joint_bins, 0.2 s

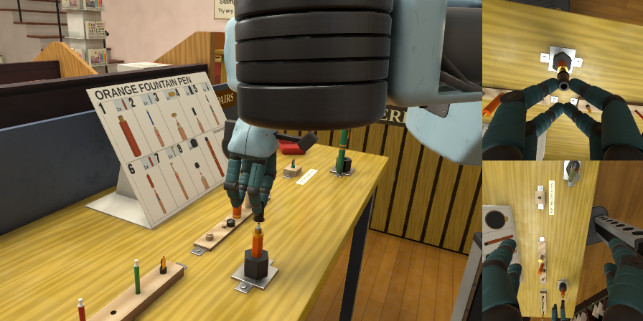R joints 45 109 -8 142 -51 101 62, 250 -299 330, 0 0 -100, -97 26 0, 112, tips 19 -66 131, 19 66 131, -19 66 131, -19 -66 131. L joints 89 38 -95 122 -97 86 163, 375 89 136, 4 2 -100, 19 98 3, 10, tips 19 14 130, 19 -12 130, -19 -5 131, -19 7 131. Torso joints 784. Base. Camera 305 626 397, 15 -93 -34, -98 -17 4

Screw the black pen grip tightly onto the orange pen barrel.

128 128 128 128 128 128 128 255 128 128 128 128 128 128 128 128 128 128 128 128 126 127 127 125 129 127 126 0 128 128 128 128 128 128 128 128 128 128 128 128 128 128 128 128
